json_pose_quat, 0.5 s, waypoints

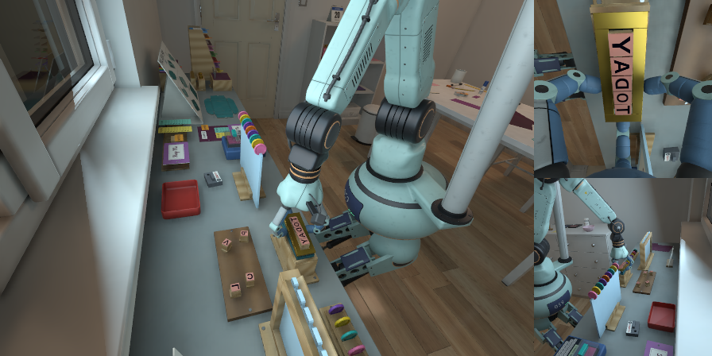R 296 245 77, 0 0 -100, 94 -34 0, 48, tips 0 -33 134, 28 17 134, -25 15 131. Camera 423 643 515, -11 -80 -59, -99 8 8
{"arm": {"position": [0.296, 0.245, 0.077], "rotation": [0.001, -0.819, -0.574, -0.001], "gripper": 0.048, "thumb": [0.000, -0.033, 0.134], "index": [0.028, 0.017, 0.134], "middle": [-0.025, 0.015, 0.131]}}

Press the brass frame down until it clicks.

{"arm": {"position": [0.296, 0.243, 0.085], "gripper": 0.053, "thumb": [0.000, -0.034, 0.134], "index": [0.029, 0.017, 0.136], "middle": [-0.030, 0.017, 0.135]}}
